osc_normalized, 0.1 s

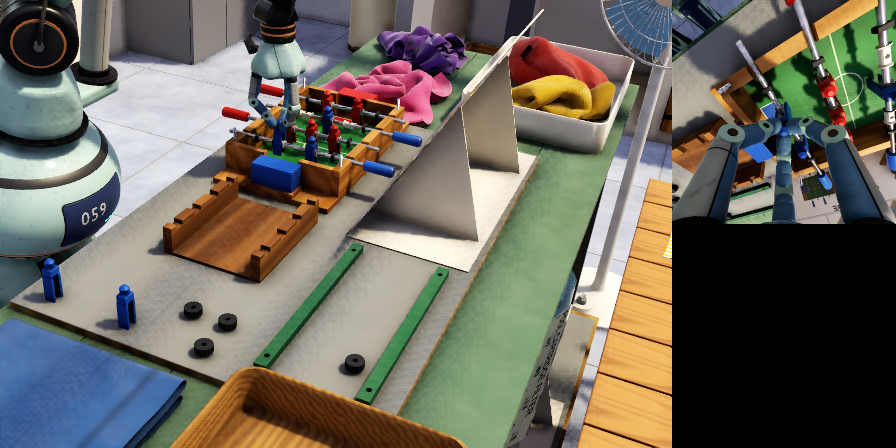R 266 245 114, 5 -1 -100, 85 53 4, 9, tips 0 -12 146, 10 6 146, -11 6 146. Base. Camera 885 -962 726, -32 79 -52, 91 41 6

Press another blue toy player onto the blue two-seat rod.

[-0.002, 0.000, -0.025, 0.000, 0.000, 0.000, 1.00, 0.000, 0.000, 0.000, 0.000, 0.000, 0.000, 0.000, 0.000, 0.000, 0.000, 0.000, 0.000]
